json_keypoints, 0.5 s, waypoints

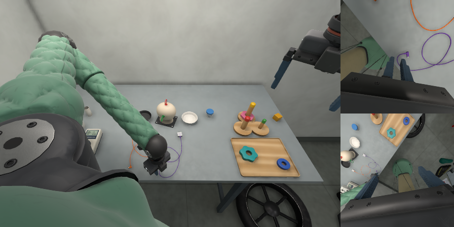R 543 13 538, 0 0 -100, 0 -100 0, 110. L 336 313 46, 0 0 -100, 99 -12 0, 18. Camera 124 56 778, 52 45 -73, 65 -76 0
{"right": {"points": [543.2, 13.6, 657.6, 542.9, 78.3, 537.5, 542.9, -51.7, 537.8]}, "left": {"points": [336.5, 312.6, 165.9, 354.6, 310.6, 45.8, 317.3, 315.2, 46.0]}}

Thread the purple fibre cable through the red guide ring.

{"right": {"points": [543.1, 13.4, 657.4, 542.9, 78.2, 537.3, 542.9, -51.8, 537.5]}, "left": {"points": [331.5, 310.0, 163.9, 350.5, 306.9, 44.0, 313.2, 312.2, 43.8]}}
